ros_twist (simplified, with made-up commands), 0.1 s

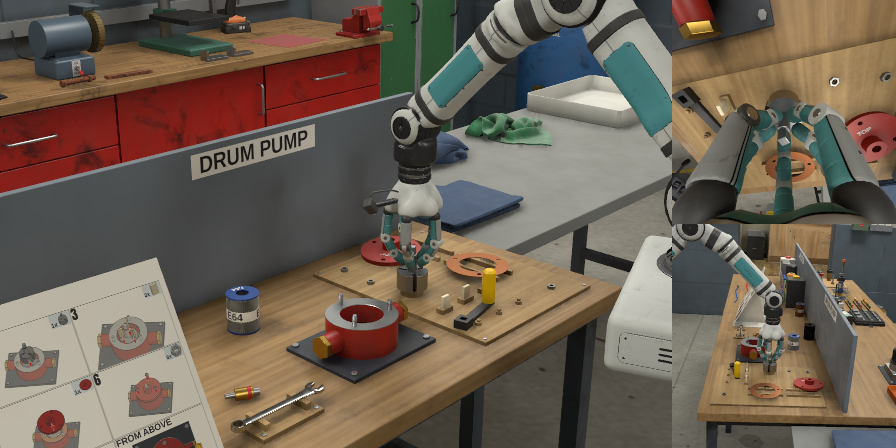R 581 -189 922, 0 0 -100, 8 -100 0, 19, tips 0 -17 147, 18 -6 147, 11 14 147, -10 14 147, -18 -6 147. Base. Camera -1 1384 1613, 40 -85 -35, -91 -42 -1

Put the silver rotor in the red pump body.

twist: {linear: {x: 0.000, y: 0.000, z: 0.000}, angular: {x: 0.00, y: 0.00, z: 0.00}}
gripper: {position: 0.000}
thumb: {thumb_x: 0.000, thumb_y: 0.021, thumb_z: 0.000}
index: {index_x: -0.016, index_y: 0.008, index_z: 0.001}
middle: {middle_x: -0.009, middle_y: -0.011, middle_z: 0.001}
ring: {ring_x: 0.008, ring_y: -0.011, ring_z: 0.001}
little: {little_x: 0.016, little_y: 0.008, little_z: 0.001}
cmd_vel: {linear: {x: 0.000, y: 0.000}, angular: {z: 0.00}}
